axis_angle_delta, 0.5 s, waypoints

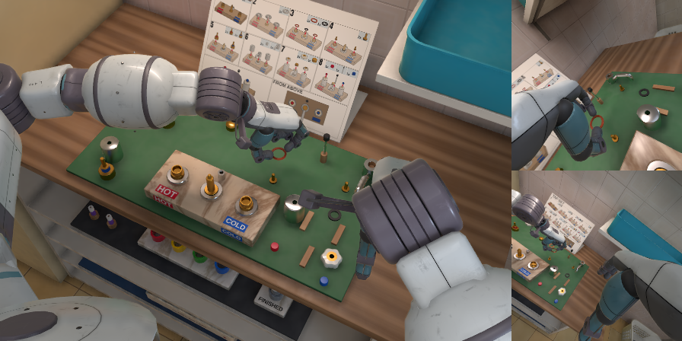R 627 -79 365, 0 0 -100, 90 44 0, 119, tips 21 -14 152, 30 130 154, 6 130 155. L 755 270 97, 2 0 -100, -97 23 -2, 14, tips 24 -34 133, 26 -82 135, 9 -55 79. Base. Camera 236 -276 1043, 38 46 -80, 76 -65 -1

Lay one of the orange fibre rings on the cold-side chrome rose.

right position: 0.0 0.0 0.0
left position: -10.6 -2.5 -1.2; rotation: -0.06 0.99 -0.12 0.6; gripper: 0.0; thumb: 0.0 -0.5 -0.2; index: 0.1 0.5 -0.3; middle: 0.0 0.0 0.0
base: 0.0 0.0 0.0
